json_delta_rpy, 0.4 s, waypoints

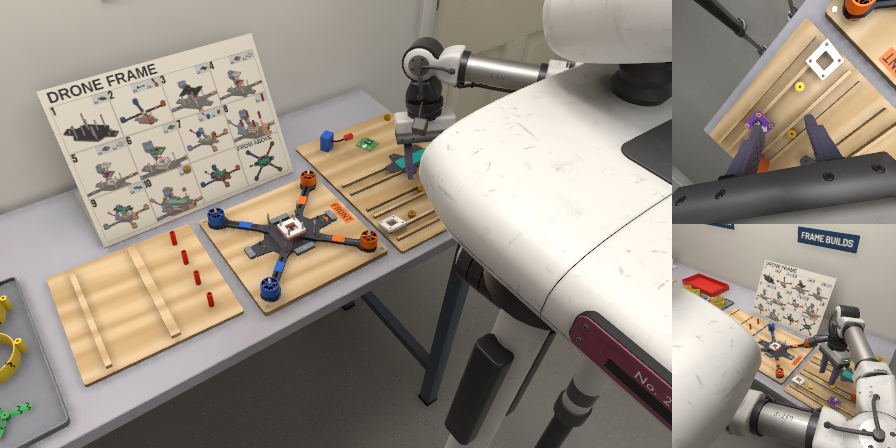R 571 -165 91, -23 0 -97, 53 84 -12, 51. Base. Camera -48 486 800, 58 -41 -70, -56 -83 2

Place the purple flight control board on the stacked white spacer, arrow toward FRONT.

{"arm": {"position": {"x": -10.4, "y": -51.3, "z": -9.8}, "rotation": {"roll": 7.2, "pitch": 0.8, "yaw": 26.8}}}
